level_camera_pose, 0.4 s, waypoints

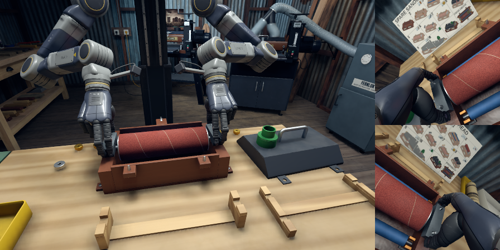R -214 300 449, 0 100 0, 18 0 -98, 80, tips 15 -1 125, 24 94 125, 6 94 125, -10 43 56, -22 41 51. L 79 298 506, 0 100 0, -18 0 98, 82, tips 15 -1 124, 24 -99 126, 6 -96 125, -10 -43 56, -22 -42 51. Base. Camera 397, 0 48 88, 100 0 0
R447575362500600500518500402080t500500500i500500500m500500500r500500500l500500500 L520575376500600500482500598082t500500500i500500500m500500500r500500500l500500500 B500500500

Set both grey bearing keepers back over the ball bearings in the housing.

R447576362500600500518500402093t500493500i500509500m500508500r500499502l501499501 L520575377500600500482500598093t500511500i500496499m500493500r500501502l501500500
